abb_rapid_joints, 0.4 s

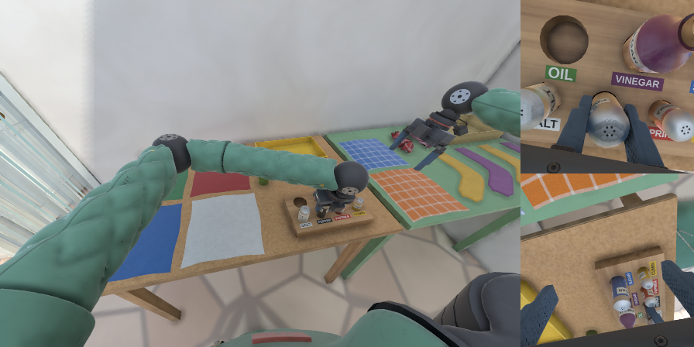R joints 77 100 -74 114 109 -87 -72, 522 -638 213, 2 29 -96, -100 5 0, 110. L joints 81 -6 -95 110 -114 95 -69, 465 -327 74, 25 -3 -97, -9 -100 0, 32. Torso joints 626. Base. Head -12 42. Camera 141 -27 591, 72 -15 -68, -21 -98 -1
T_ROB_R: MoveAbsJ [77.3,99.6,-73.9,114.0,109.1,-86.8,-72.3], vmax, fine, tool0;
T_ROB_R: g_MoveTo 110.0;
T_ROB_L: MoveAbsJ [81.1,-6.1,-94.7,110.1,-113.8,94.5,-69.2], vmax, fine, tool0;
T_ROB_L: g_MoveTo 32.5;
Set_torso [626.0];
Set_base [0.0,0.0,0.0];
Set_head [-12.0,42.0];

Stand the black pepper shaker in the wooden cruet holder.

T_ROB_L: MoveAbsJ [80.8,-6.1,-95.1,110.0,-114.3,94.1,-69.2], vmax, fine, tool0;
T_ROB_L: g_MoveTo 27.6;
Set_base [0.0,-0.1,0.0];
